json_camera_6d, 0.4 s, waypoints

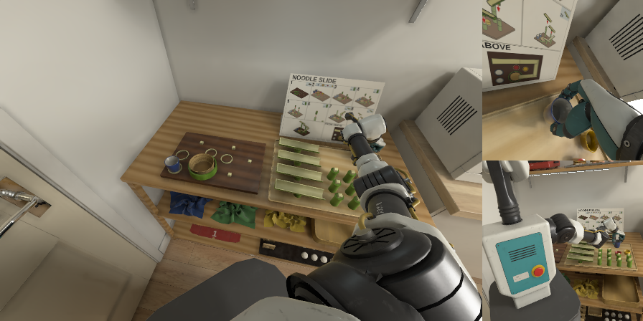R 543 -39 841, -2 66 75, 88 -35 33, 53, tips 15 10 125, 24 78 126, 7 78 126, -10 40 66, -21 39 60. Base. Head -29 47. Camera 1450, 1 -66 -75
{"arm": {"position": [0.543, -0.039, 0.841], "rotation": [-0.478, -0.665, 0.574, 0.878, -0.350, 0.326], "gripper": 0.053, "thumb": [0.015, 0.010, 0.125], "index": [0.024, 0.078, 0.126], "middle": [0.007, 0.078, 0.126], "ring": [-0.010, 0.040, 0.066], "little": [-0.021, 0.039, 0.060]}, "base": [0.000, 0.000, 0.000], "head": [-0.499, 0.819]}

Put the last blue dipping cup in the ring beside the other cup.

{"arm": {"position": [0.542, -0.046, 0.832], "rotation": [-0.478, -0.665, 0.574, 0.878, -0.350, 0.326], "gripper": 0.036, "thumb": [0.015, 0.016, 0.124], "index": [0.024, 0.073, 0.125], "middle": [0.006, 0.074, 0.125], "ring": [-0.010, 0.040, 0.066], "little": [-0.021, 0.039, 0.059]}, "base": [0.000, 0.000, 0.000], "head": [-0.499, 0.819]}
